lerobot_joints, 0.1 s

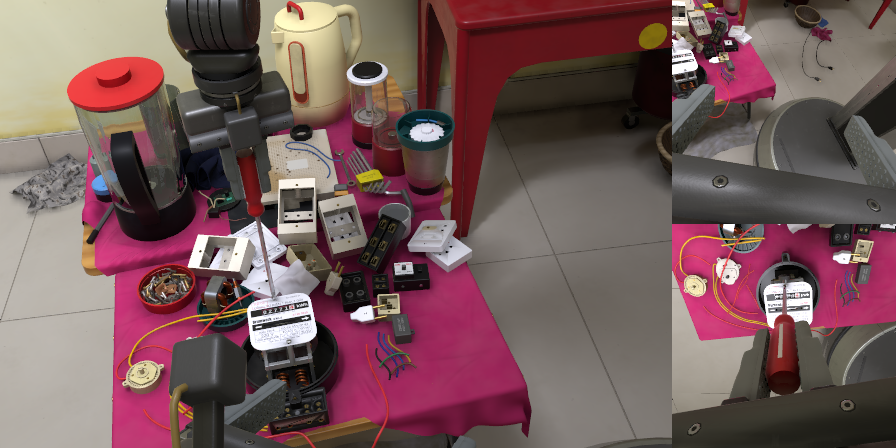R joints 20 28 -15 65 -75 -57 -26, 455 -384 288, 0 0 -100, -97 -24 0, 20. L joints 59 28 -103 84 -37 33 -154, 369 45 428, -45 -74 -49, -87 50 5, 110. Torso joints 773. Camera 371 296 808, -1 -75 -66, -99 8 -9
{"right_j1.pos": 20.2, "right_j2.pos": 28.4, "right_j3.pos": -14.7, "right_j4.pos": 65.4, "right_j5.pos": -74.6, "right_j6.pos": -57.4, "right_j7.pos": -26.4, "right_grip.pos": 18, "left_j1.pos": 59.0, "left_j2.pos": 28.1, "left_j3.pos": -102.8, "left_j4.pos": 84.3, "left_j5.pos": -37.1, "left_j6.pos": 32.5, "left_j7.pos": -153.6, "left_grip.pos": 100, "t1.pos": 773.0}

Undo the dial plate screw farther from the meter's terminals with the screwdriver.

{"right_j1.pos": 23.3, "right_j2.pos": 31.6, "right_j3.pos": -24.8, "right_j4.pos": 65.2, "right_j5.pos": -73.1, "right_j6.pos": -50.8, "right_j7.pos": -50.3, "right_grip.pos": 0, "left_j1.pos": 59.0, "left_j2.pos": 28.0, "left_j3.pos": -102.9, "left_j4.pos": 84.3, "left_j5.pos": -37.1, "left_j6.pos": 32.6, "left_j7.pos": -153.6, "left_grip.pos": 100, "t1.pos": 772.9}
